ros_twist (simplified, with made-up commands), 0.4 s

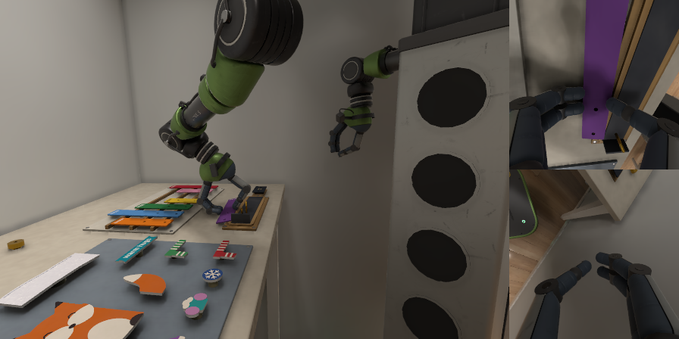R 277 -224 133, 53 0 -85, 85 0 53, 6, tips 0 -13 146, 12 11 147, -12 11 147. L 329 159 2, -13 -13 -98, -61 -77 18, 27, tips 0 24 129, 12 -20 131, -12 -20 131. Base. Camera -231 466 218, 80 -57 -17, -58 -81 -3

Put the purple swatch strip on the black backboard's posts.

right_twist: {linear: {x: 0.000, y: 0.000, z: 0.000}, angular: {x: 0.00, y: 0.00, z: 0.00}}
right_gripper: {position: 0.006}
right_thumb: {thumb_x: 0.000, thumb_y: 0.000, thumb_z: 0.000}
right_index: {index_x: 0.000, index_y: 0.000, index_z: 0.000}
right_middle: {middle_x: 0.000, middle_y: 0.000, middle_z: 0.000}
left_twist: {linear: {x: 0.002, y: 0.001, z: 0.040}, angular: {x: 0.02, y: -0.04, z: -0.02}}
left_gripper: {position: 0.012}
left_thumb: {thumb_x: 0.000, thumb_y: -0.005, thumb_z: -0.002}
left_index: {index_x: 0.000, index_y: 0.000, index_z: -0.002}
left_middle: {middle_x: 0.000, middle_y: 0.001, middle_z: -0.002}
cmd_vel: {linear: {x: 0.000, y: 0.000}, angular: {z: 0.000}}
